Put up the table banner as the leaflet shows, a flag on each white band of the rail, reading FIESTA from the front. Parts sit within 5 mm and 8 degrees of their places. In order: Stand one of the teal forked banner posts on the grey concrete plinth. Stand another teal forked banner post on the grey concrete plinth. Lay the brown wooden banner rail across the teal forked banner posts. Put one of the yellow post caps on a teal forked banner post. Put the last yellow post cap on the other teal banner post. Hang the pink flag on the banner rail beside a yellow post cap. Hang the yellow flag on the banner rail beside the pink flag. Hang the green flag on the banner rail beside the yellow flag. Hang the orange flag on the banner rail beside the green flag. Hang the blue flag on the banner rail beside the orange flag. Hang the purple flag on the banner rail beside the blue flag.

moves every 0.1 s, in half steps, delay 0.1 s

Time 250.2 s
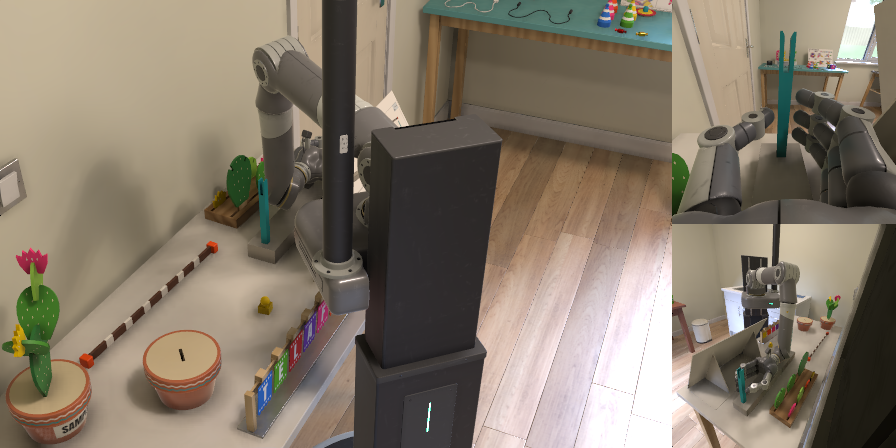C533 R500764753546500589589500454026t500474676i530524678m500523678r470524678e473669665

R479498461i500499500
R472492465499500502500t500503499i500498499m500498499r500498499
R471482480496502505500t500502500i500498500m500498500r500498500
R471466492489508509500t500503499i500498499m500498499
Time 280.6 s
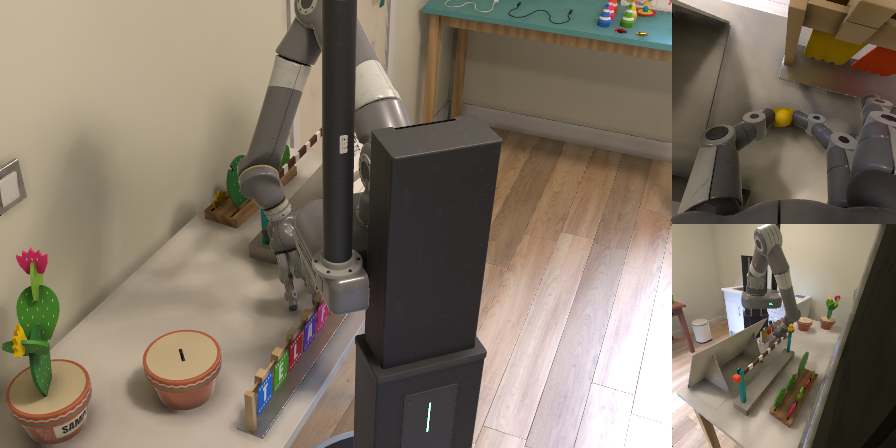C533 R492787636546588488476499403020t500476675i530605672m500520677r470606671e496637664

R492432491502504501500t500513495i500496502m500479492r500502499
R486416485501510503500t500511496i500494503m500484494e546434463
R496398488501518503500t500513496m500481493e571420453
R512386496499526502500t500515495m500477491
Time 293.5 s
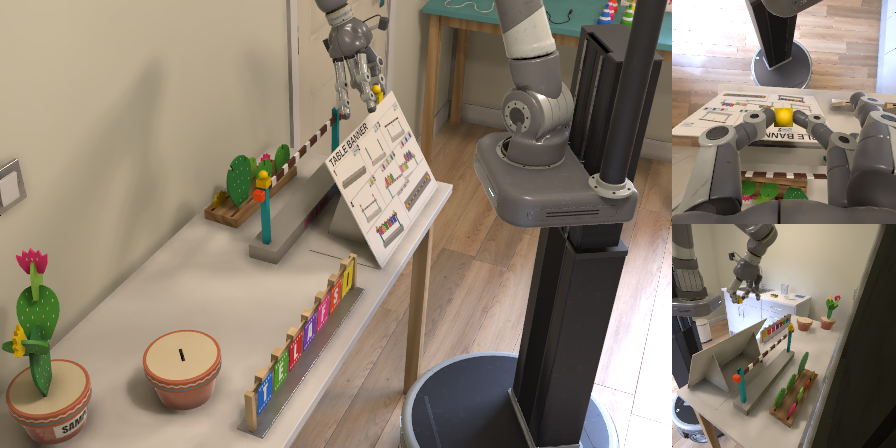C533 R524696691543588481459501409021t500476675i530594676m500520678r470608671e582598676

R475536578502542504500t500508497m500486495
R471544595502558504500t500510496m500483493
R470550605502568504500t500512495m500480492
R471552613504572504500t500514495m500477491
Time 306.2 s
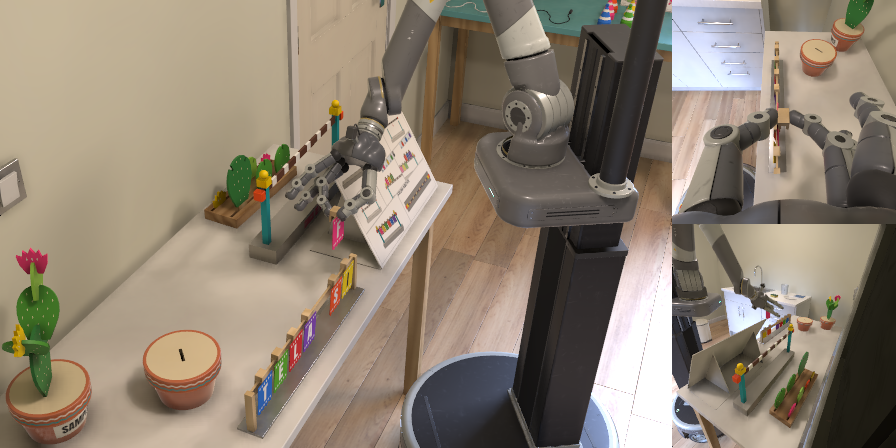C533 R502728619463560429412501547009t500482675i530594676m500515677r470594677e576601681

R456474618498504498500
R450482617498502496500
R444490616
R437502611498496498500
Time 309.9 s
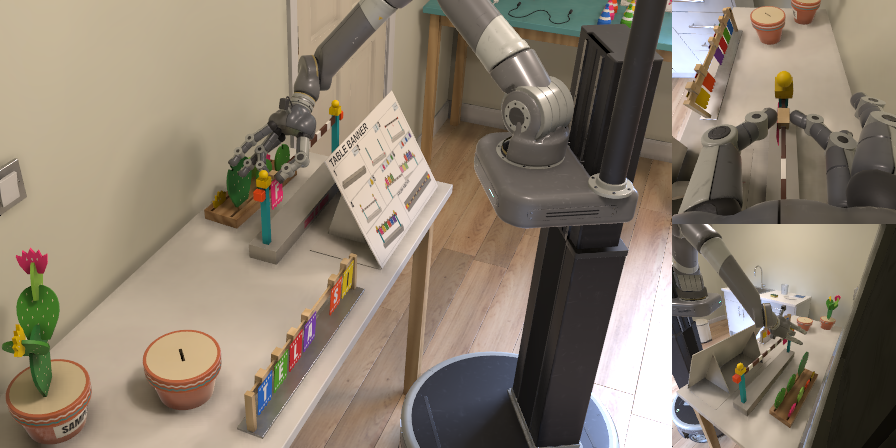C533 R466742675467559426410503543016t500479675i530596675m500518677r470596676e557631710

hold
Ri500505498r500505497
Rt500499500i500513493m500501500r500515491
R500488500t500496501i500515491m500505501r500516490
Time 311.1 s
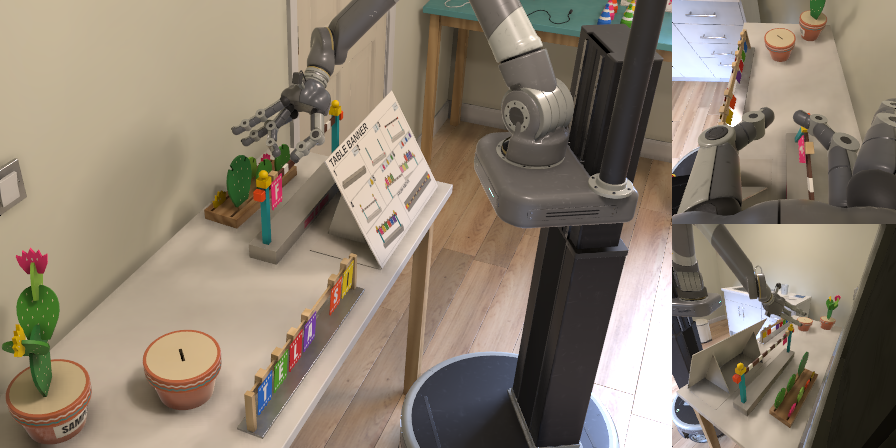C533 R477719660467561428410502543025t500475676i530622659m500523678r470624657e569611696

R568500403504496498500
R567522405
R565544411502498498500
R559564424
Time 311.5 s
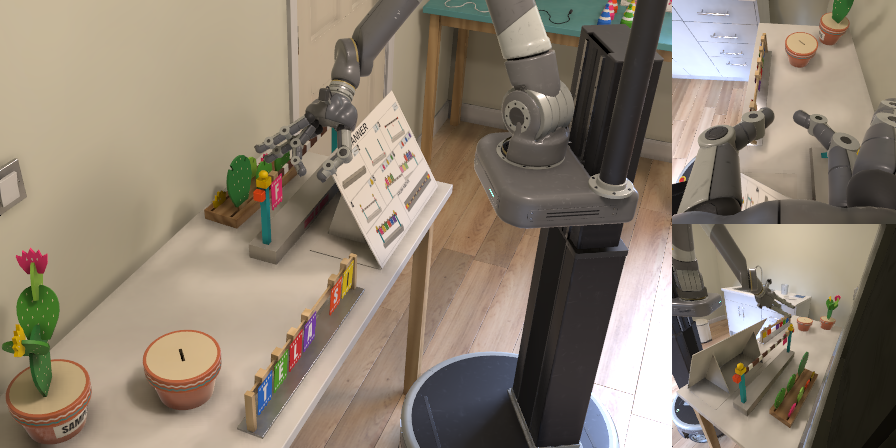C533 R492721638469563429409501541025t500474676i530622659m500523678r470624657e577602684

R554580434502500500500
R547592445e455544555
R541600458e443564576
R533594472e438570567
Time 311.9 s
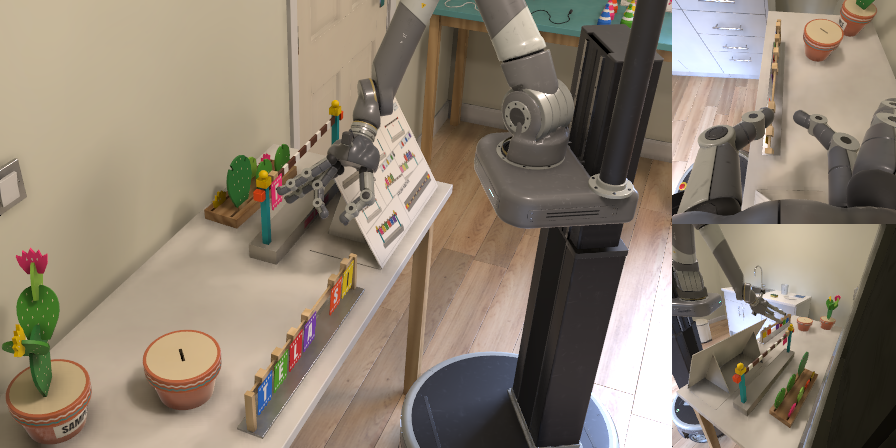C533 R504740624469564430409500541025t500474676i530622659m500523678r470624657e571607689

R526580485e445566554
R517558494
R508528499
R502508500
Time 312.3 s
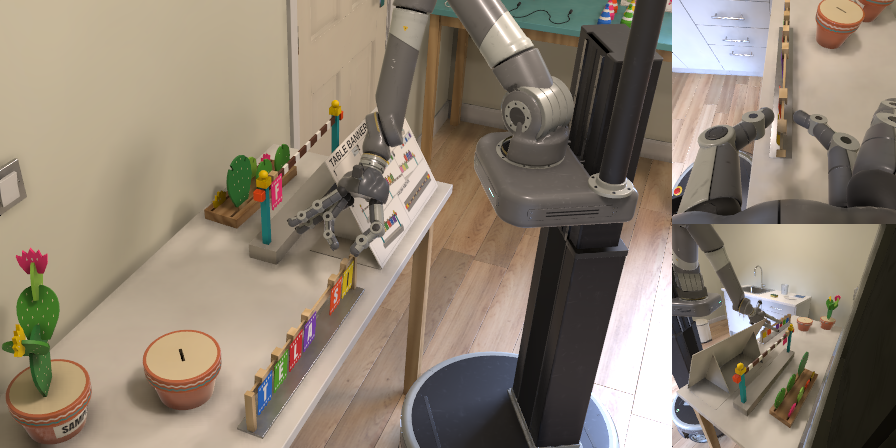C533 R508755621469564430409501541025t500474676i530622659m500523678r470624657e559621702

R500500500502500500500
hold
hold
hold
R500524500
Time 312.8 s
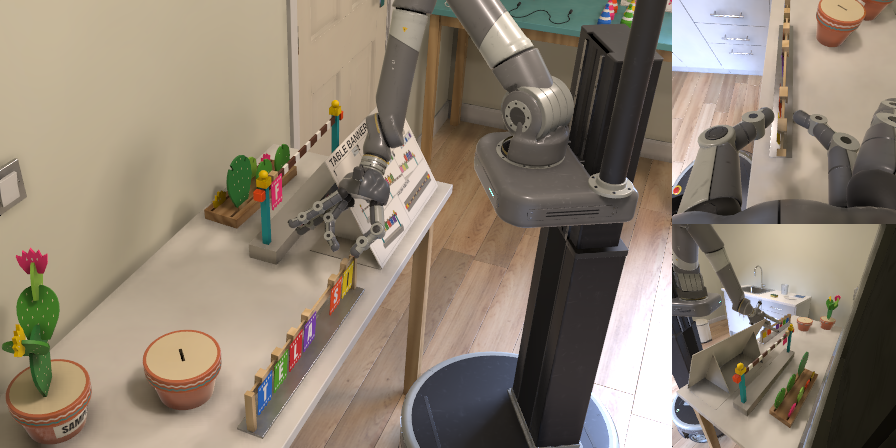C533 R508755621469564430409500541025t500474676i530622659m500523678r470624657e558622702

R502546500
R502548502
R500538502
R502522498
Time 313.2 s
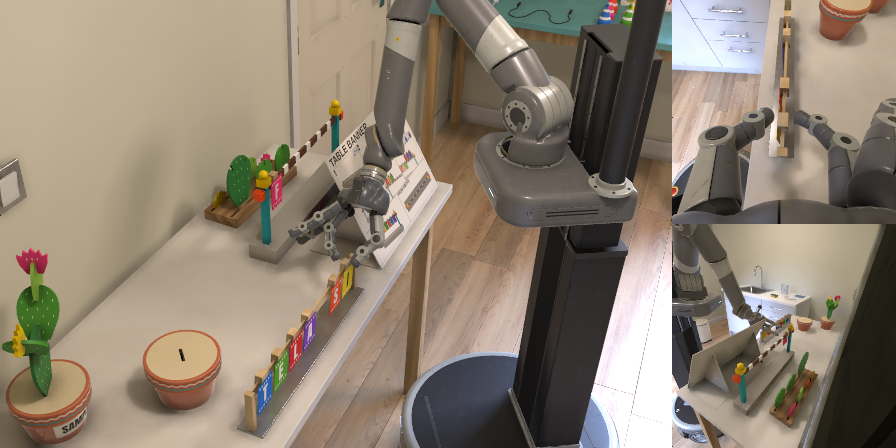C533 R509763622469564430409500541025t500474676i530622659m500523678r470624657e554630707

hold
R500500502
Rt500505500i500502498m500496500
R500500500m500495500
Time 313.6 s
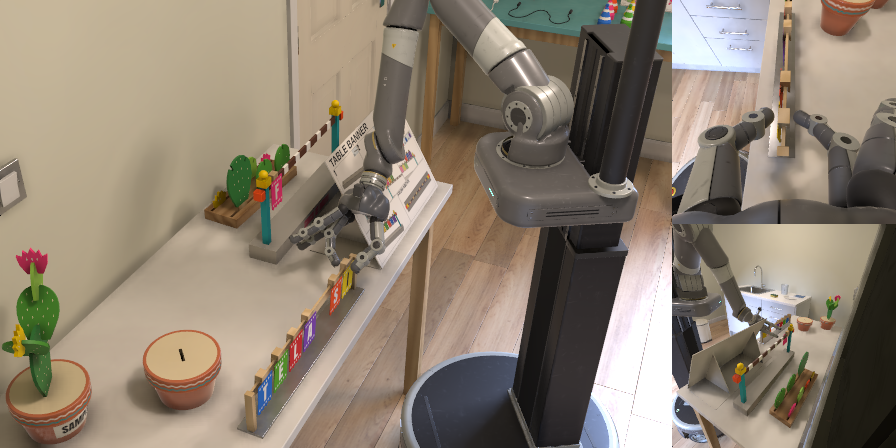C533 R509766621469564430409500541025t500474676i530622659m500523678r470624657e552633708

Rt500505500m500495500
Rt500505500m500495500
Rt500505500m500495500
Rt500503499m500495498
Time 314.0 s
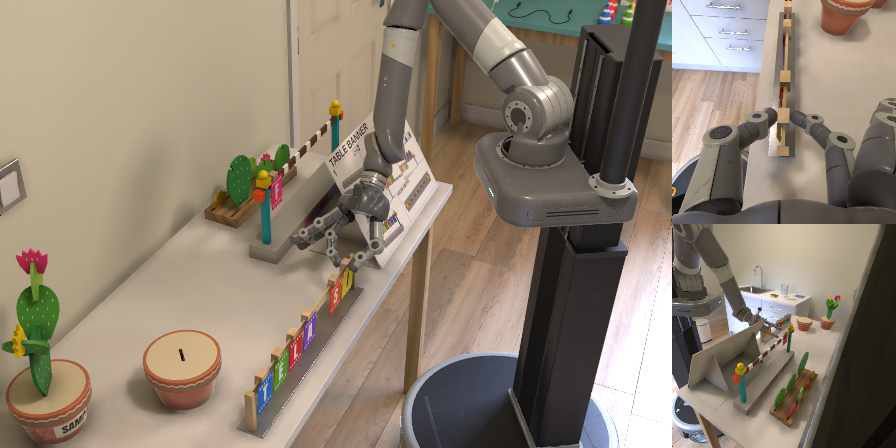C533 R509766621469564430409500541015t500480676i530621660m500518678r470624657e552633708

Rt500510496i500500499m500484493r500495505
Rt500516492i500496503m500474487r500493506
Rt500517492i500493505r500493506
Rt500517492i500494504m500474487r500490508
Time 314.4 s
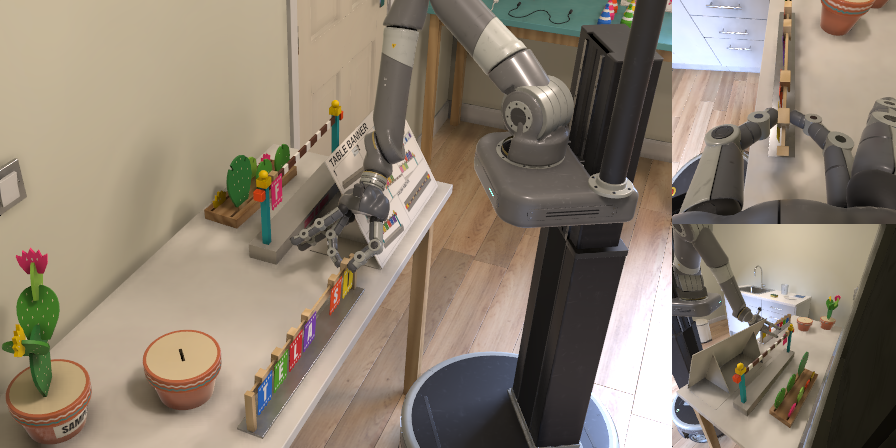C533 R509766621469564430409500541010t500482675i530617663m500516677r470621660e552633708

Ri500497502m500473487r500494505
Ri500499500r500495503
Rm500472486r500497502
R500496500r500496502
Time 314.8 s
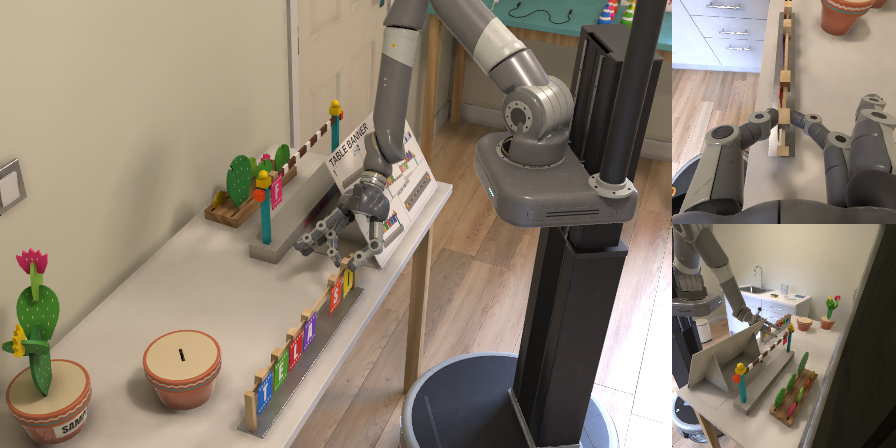C533 R509766621469564430409500541009t500483675i530606672m500516677r470610669e552633708

R500476500i500504497r500495503
R504456496e530458485
R513446491r500495503
R519442488
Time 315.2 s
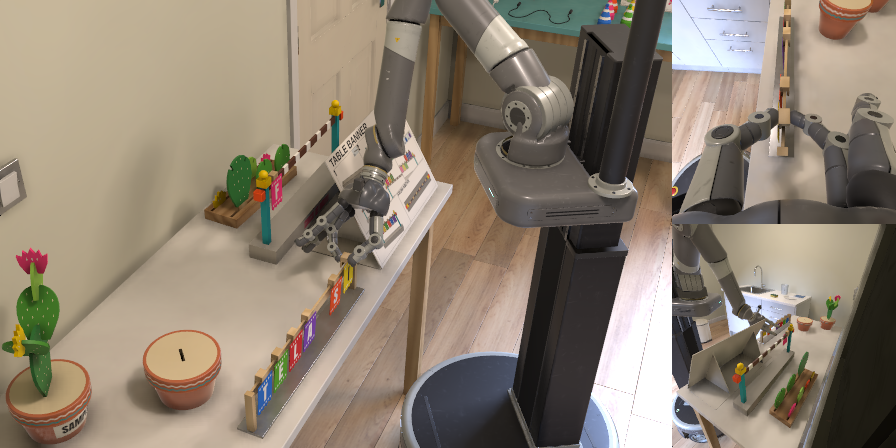C533 R509761621469564430409500541009t500483675i530602674m500515677r470605672e555628706

R515428492e556432464
R509414495e572424452
R494408515e577420430
R474404535
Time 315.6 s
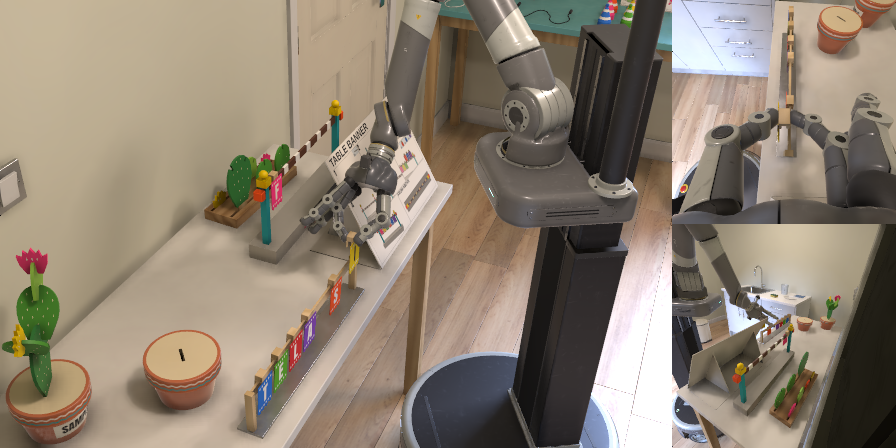C533 R512742620468565431409500541009t500483675i530602674m500515677r470601674e573607692

R453412557
R441428576
R431446591498500498500
R426460602498502496500
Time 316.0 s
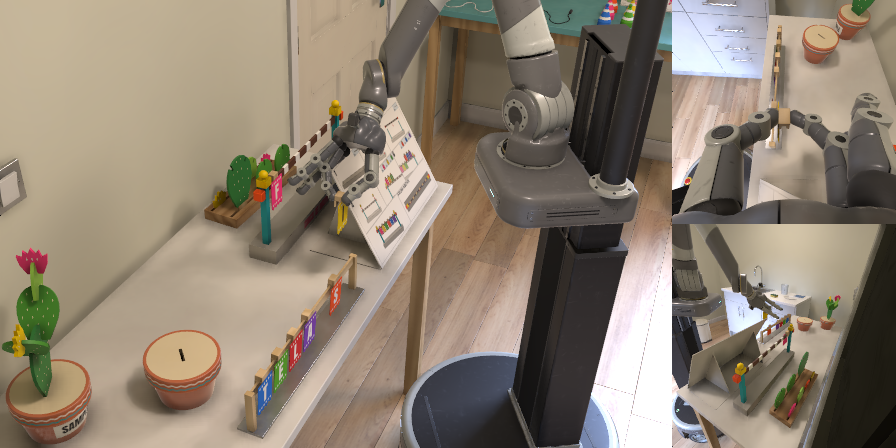C533 R502724634469565431409500541009t500483675i530602674m500515677r470601674e581599682

R429476607498502496500
R435492611496502498500
R440506614496502498500
R444518616
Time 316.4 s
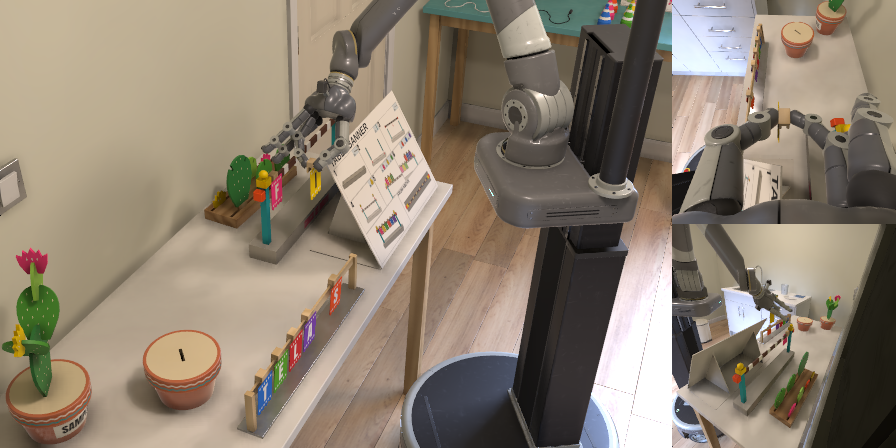C533 R488720654470565430410503542009t500483675i530602674m500515677r470601674e577604690

R453532611498500500500
R461546608
R471554591
R478554566
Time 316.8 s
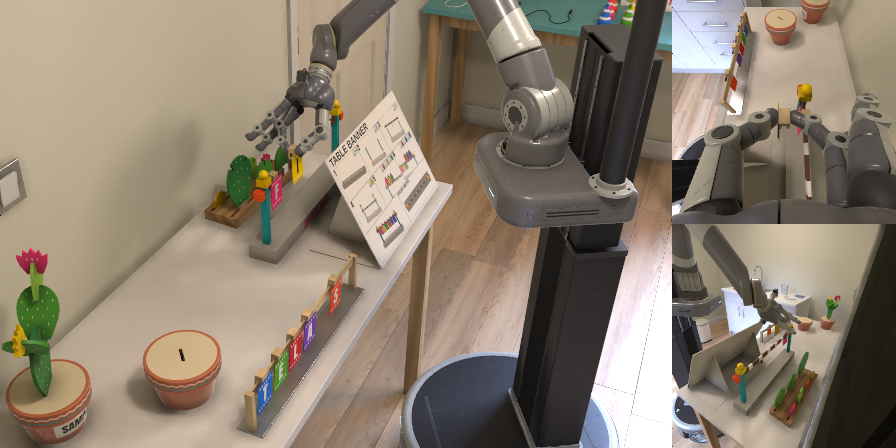C533 R476728682471564429409505542009t500483675i530602674m500515677r470601674e566621708

R484538534
R493516511
R498502500
hold
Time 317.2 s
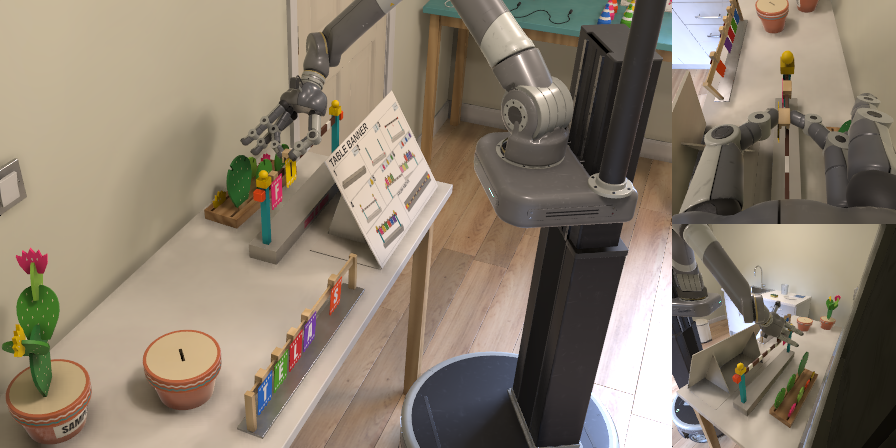C533 R474735689470564429409505542009t500483675i530602674m500515677r470601674e564626711

hold
R500500500
R498502500502500502500
R496506502504500504500
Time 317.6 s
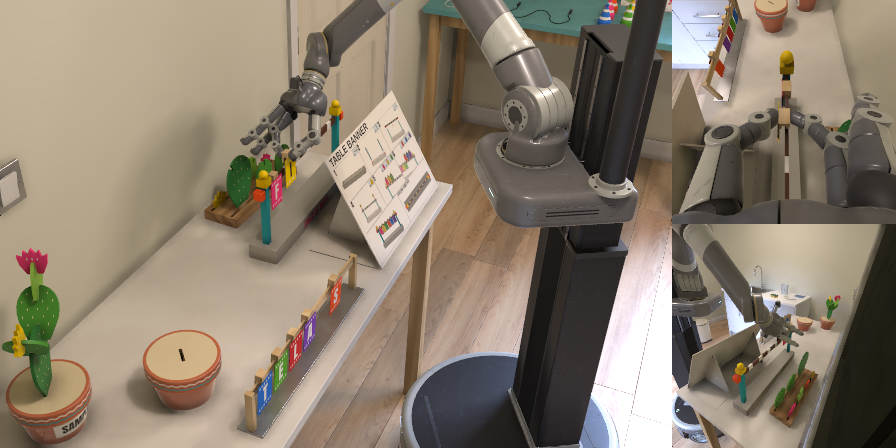C533 R473735689470564429410505542009t500483675i530602674m500515677r470601674e564626711

R496508504503502506500
R498508502501502506500
R500510500502500502500
R500512500
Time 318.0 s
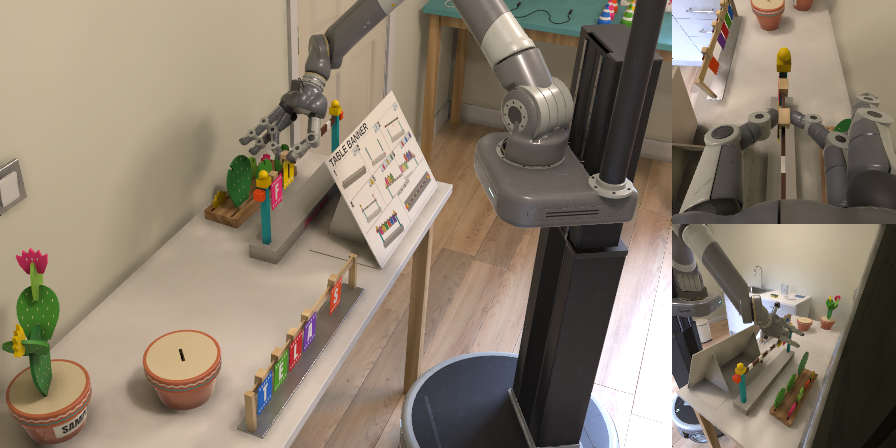C533 R473737690467564431410500543009t500483675i530602674m500515677r470601674e564626712

R498512500500500500500
R500510500
R500510500
R500510500
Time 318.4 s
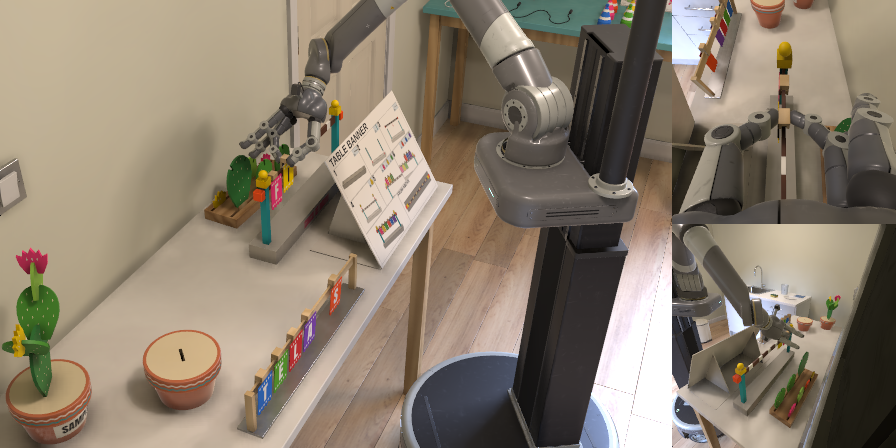C533 R472739690467564431410500543009t500483675i530602674m500515677r470601674e563628713

R500510500
R500508500
hold
hold
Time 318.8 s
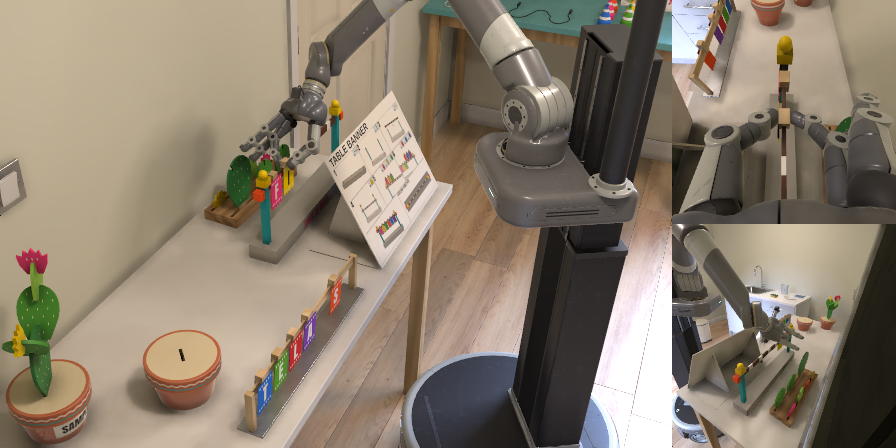C533 R472741690467564431410500543009t500483675i530602674m500515677r470601674e563629713

Rt500516493i500506497m500473487
Rt500508497i500503498m500487495
Rt500499500i500499500m500500501
Rt500498500i500496503m500501500
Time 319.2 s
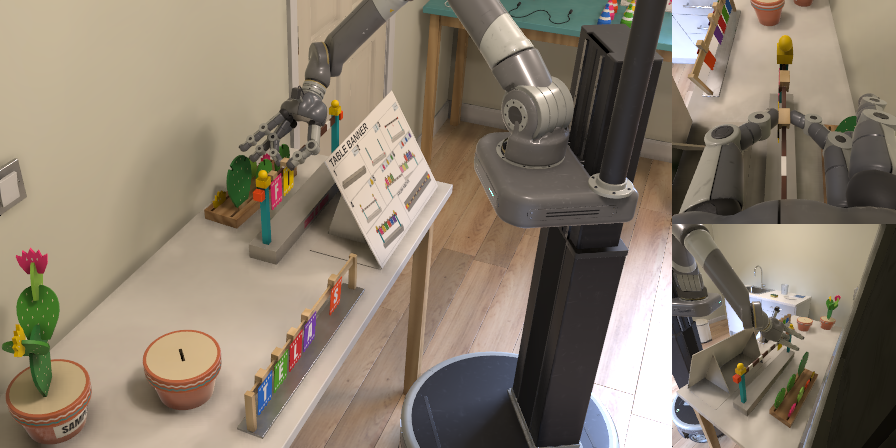C533 R472741690467564431410500543010t500483675i530604672m500516677r470601674e563629713

Rt500498500i500496503m500502500
Ri500496503m500501499
Rt500499500i500503498r500503498
Ri500506497r500504497
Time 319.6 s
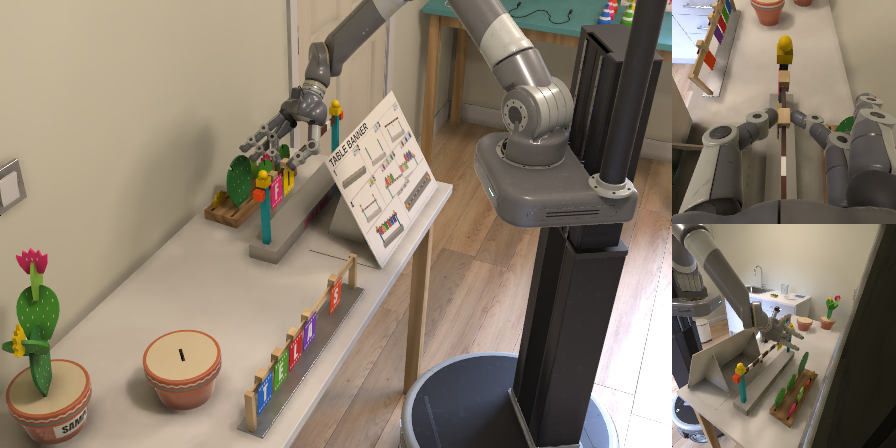C533 R472741690467564431410500543015t500480675i530600675m500518678r470601674e563629713

Rr500504498
hold
hold
R502476500t500497500i500503498m500504500r500502499
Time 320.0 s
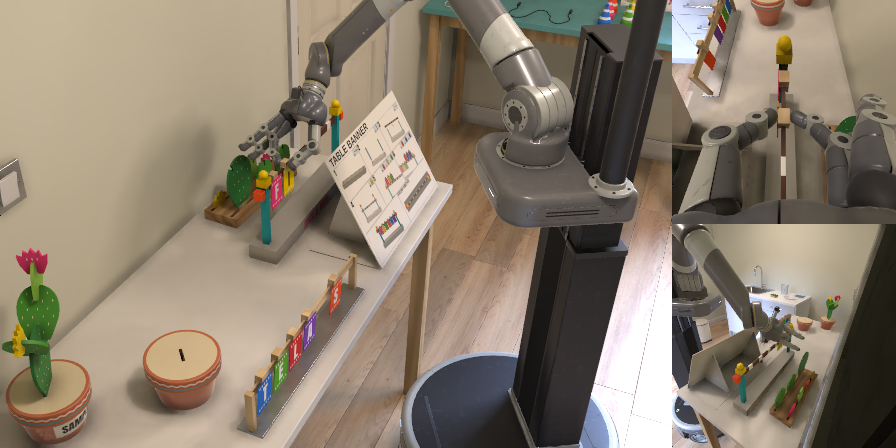C533 R472741690467564431410500543016t500479675i530605672m500518677r470606671e563629713

R500452498t500496500i500511492r500509493
R502438486500498498500t500496500m500504500r500513490
R502436468500496496500i500515488r500512490e515462472
R493442437499494494500i500513490m500501501r500510492e506464462
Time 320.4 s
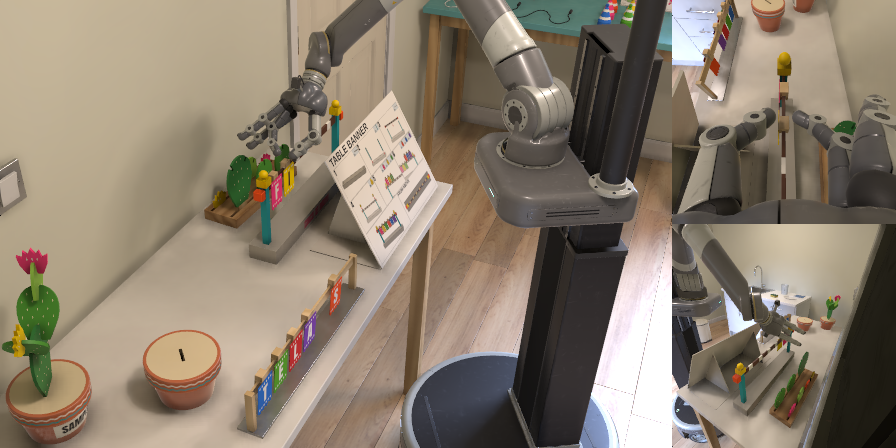C533 R473733688468565431410500543022t500476675i530610669m500522677r470613666e565623710

R487450408495494491500r500507495
R479466387493494487500t500499500i500509493
R478482379493496487500i500505496r500501499
R482498375495498487500i500503497
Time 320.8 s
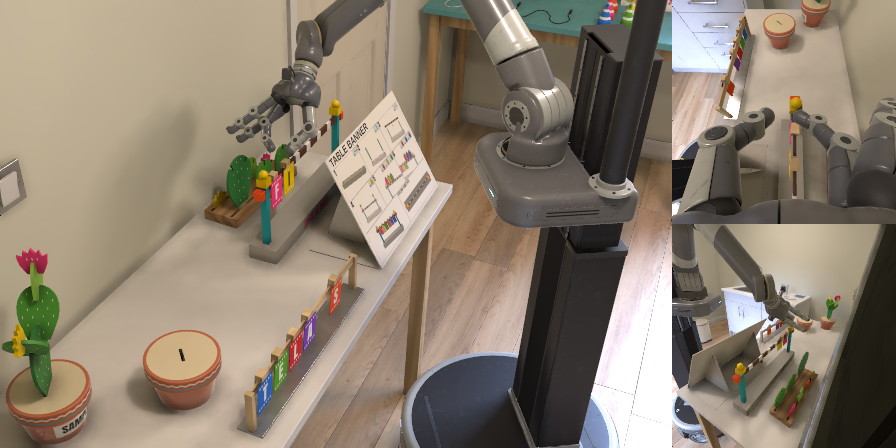C533 R470722670475565428408507539025t500475675i530622660m500523678r470624657e564617700

R486506376498498486500r500502498
R490512374500496486500r500504496
R494518375501498488500r500504496
R500524377505498491500
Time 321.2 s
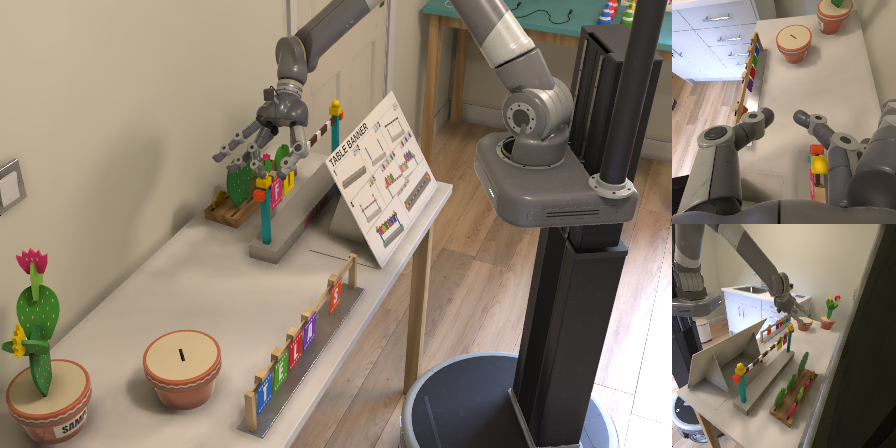C533 R468723641484566426409519537025t500474675i530624657m500523678r470622660e556616690

R504526378507498493500r500504496
R506530378509500495500
R508532376510500497500
R508532378510500501500
